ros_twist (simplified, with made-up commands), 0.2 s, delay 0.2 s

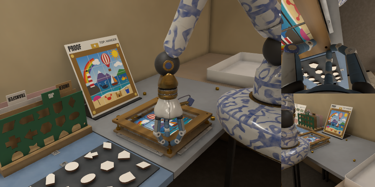R 234 342 878, -7 7 -99, -75 65 10, 29, tips 0 -42 146, 11 8 144, -9 8 145. Base. Camera -232 837 1321, 71 -60 -37, -66 -75 -6

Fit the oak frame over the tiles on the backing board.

twist: {linear: {x: -0.002, y: 0.001, z: -0.017}, angular: {x: 0.00, y: 0.00, z: 0.00}}
gripper: {position: 0.015}
thumb: {thumb_x: 0.000, thumb_y: 0.000, thumb_z: 0.000}
index: {index_x: 0.000, index_y: 0.000, index_z: 0.000}
middle: {middle_x: 0.000, middle_y: 0.000, middle_z: 0.000}
cmd_vel: {linear: {x: 0.000, y: 0.000}, angular: {z: 0.00}}
